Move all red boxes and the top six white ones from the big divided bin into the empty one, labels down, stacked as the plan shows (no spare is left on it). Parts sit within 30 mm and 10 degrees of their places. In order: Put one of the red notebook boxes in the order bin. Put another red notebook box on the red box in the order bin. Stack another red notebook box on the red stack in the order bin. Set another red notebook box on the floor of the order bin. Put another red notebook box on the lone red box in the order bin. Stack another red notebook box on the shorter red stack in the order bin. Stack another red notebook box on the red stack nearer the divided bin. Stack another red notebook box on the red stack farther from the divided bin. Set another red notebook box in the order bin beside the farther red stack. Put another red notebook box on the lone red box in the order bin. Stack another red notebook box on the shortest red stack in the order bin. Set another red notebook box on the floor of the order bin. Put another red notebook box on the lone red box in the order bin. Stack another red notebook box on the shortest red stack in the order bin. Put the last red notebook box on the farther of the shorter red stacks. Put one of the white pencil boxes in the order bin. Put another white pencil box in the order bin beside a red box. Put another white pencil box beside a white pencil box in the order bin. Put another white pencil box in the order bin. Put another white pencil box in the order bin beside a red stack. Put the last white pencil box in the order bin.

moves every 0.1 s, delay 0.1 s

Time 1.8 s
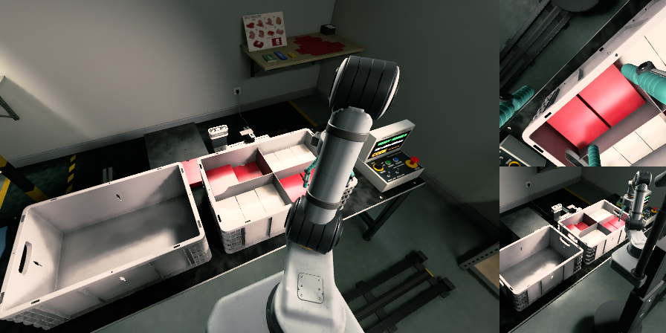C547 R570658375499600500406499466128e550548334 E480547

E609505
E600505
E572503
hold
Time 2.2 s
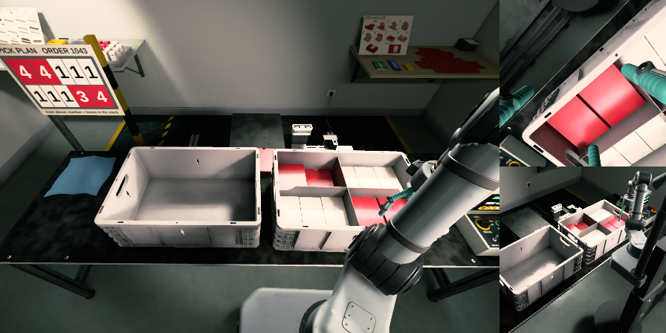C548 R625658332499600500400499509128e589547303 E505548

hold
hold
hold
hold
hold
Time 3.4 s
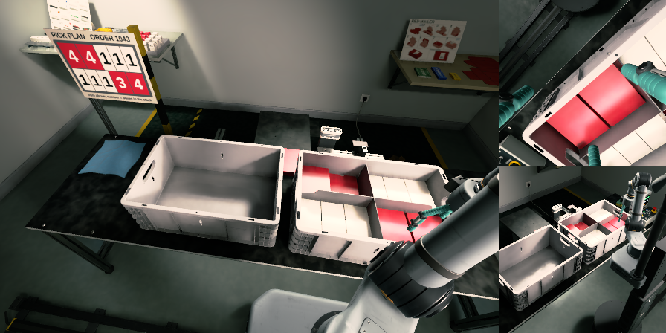C549 R633654320499600500402499518128e594547293 E510549

Re493516494
Re493517494
Re494518495
Re495517496
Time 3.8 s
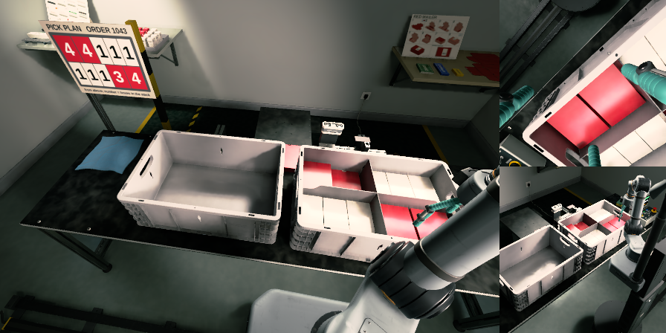C549 R633646320500600500402499518128e591545291 E510549

Re496516496
R501501500e497513497
Re498511499
hold
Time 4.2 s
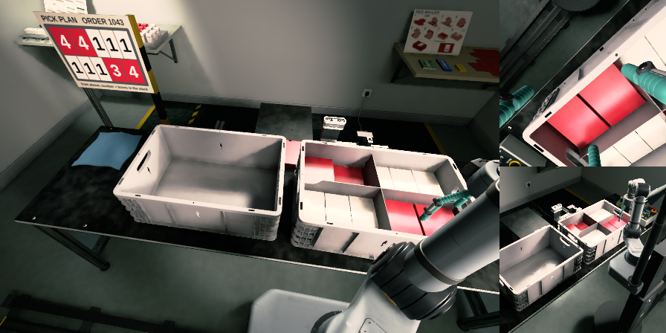C549 R634639319499600500402499518128e588544289 E510549

hold
hold
hold
R489502513499504502460
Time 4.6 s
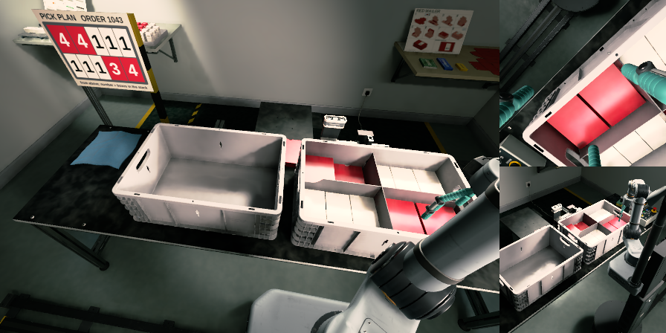C549 R634638320499600500402499518128e588544289 E510549

R478503526498509504460
R470505537498513505460
R467505541498514505460
R465505542498514506460
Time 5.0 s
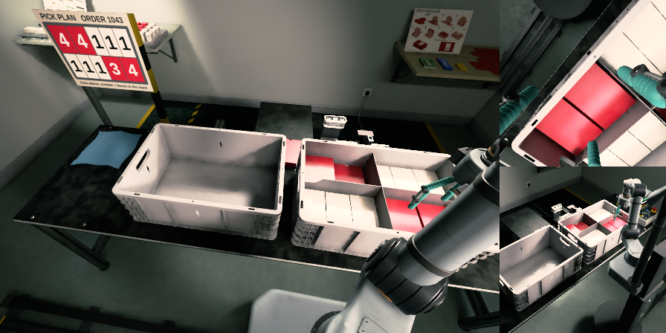C549 R626639329494600498405495530115e587545295 E510549

R464505543498515506500
R464505543499515506500
R464505543499515506500
R465505543499515506500
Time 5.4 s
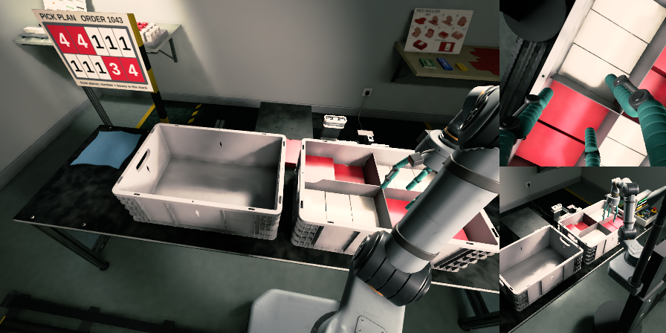C549 R611641348485599497414489551079e586549308 E510549

R465505543499515506500
R465505543499515507500
R465505543499515507500
R465504544499515506500
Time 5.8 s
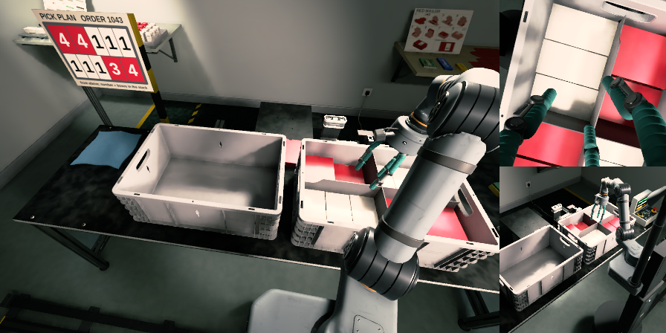C549 R596643366475597498429483569075e584554321 E510549

R465504544499514506500
R465505544499515506500
R466505543499515506500
R467504542499514506500
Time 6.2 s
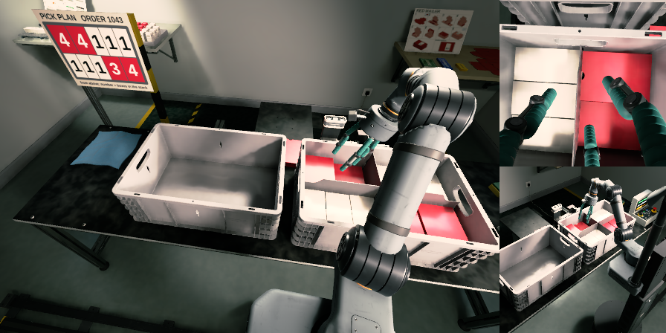C549 R580645385466594501448481583075e581562333 E510549

R469504540500514506500
R476503533500512504500
R483502524501508503500
R491501513501504502500
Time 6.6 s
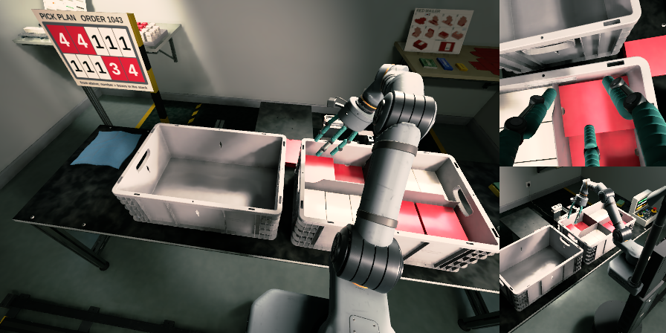C549 R567646401460591505467481592075e577571343 E510549

R498500505
hold
hold
hold
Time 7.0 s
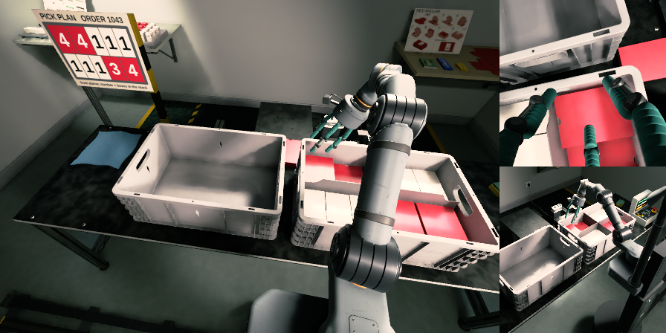C549 R565647405458591507471480593075e576573345 E510549

hold
B500495500
B500483500
B501468500
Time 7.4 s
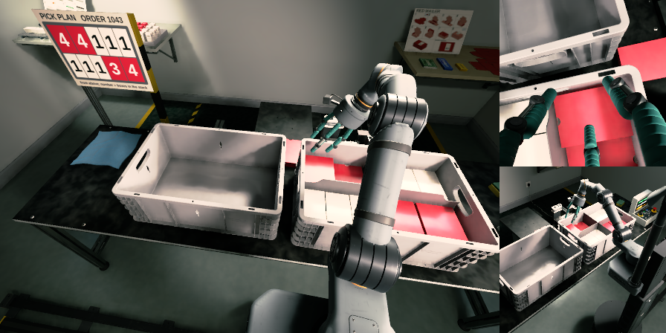C549 R565646405458591507471479593075e577573345 E510549

B502459500
B501460500
B500472500
hold
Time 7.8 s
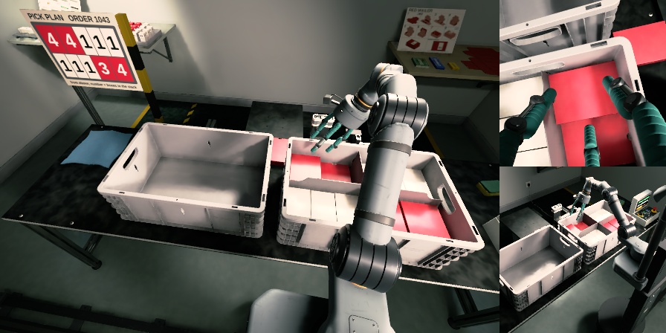C549 R565647405458591507471479593075e575573345 E510549

hold
hold
hold
hold
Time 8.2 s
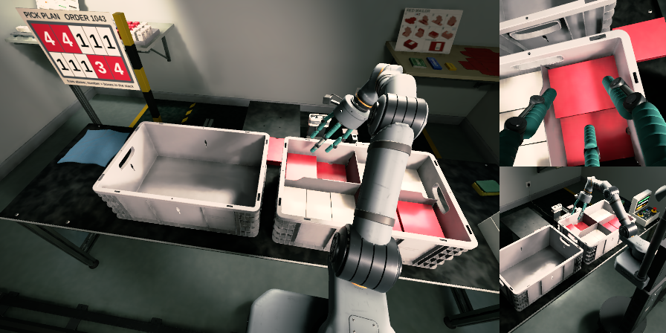C549 R565647405458591507470479593075e577573345 E510549

hold
hold
hold
hold
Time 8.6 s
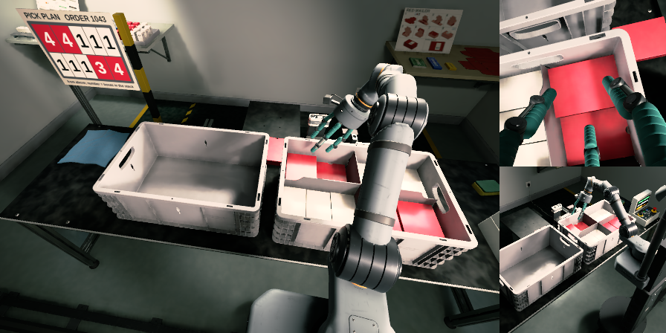C549 R565647405458591507471479593075e576573345 E510549

R507510499499500495500
R513522498498500490500
R517530497498500487500
R521534496498500484500
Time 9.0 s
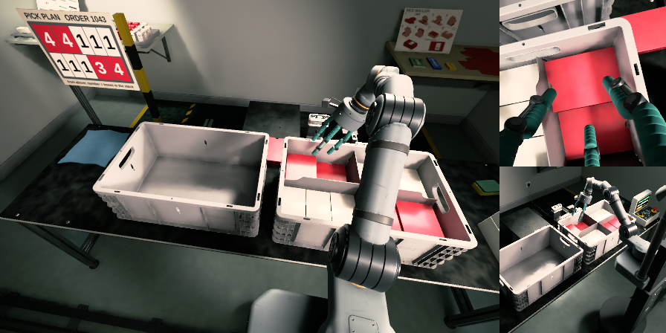C549 R568651405465593506469483594075e575573346 E510549

R522535495497500483500
R521535496497500483500
R518534497498500485500
R514531498498499488500
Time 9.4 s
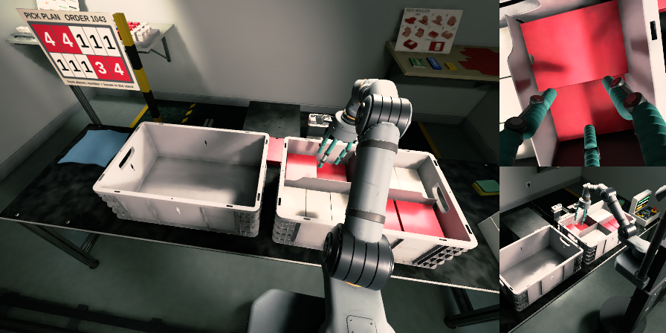C549 R577666403487599501467495594075e570575348 E510549

R507528498499500492500
R502526500500500496500
R498523500
R495518501
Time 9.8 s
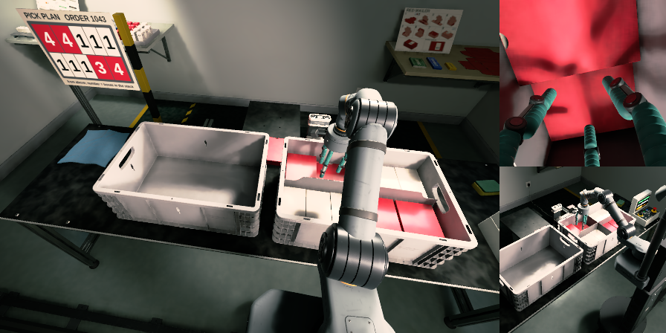C549 R580679402499600499466501594075e567580352 E510549

R491510501
R489504502
R489501502
R490500502
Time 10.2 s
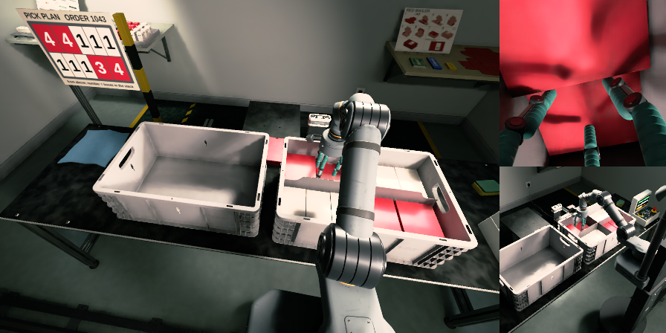C549 R577684402499600499466501594075e565582353 E510549

R491500501
hold
hold
hold
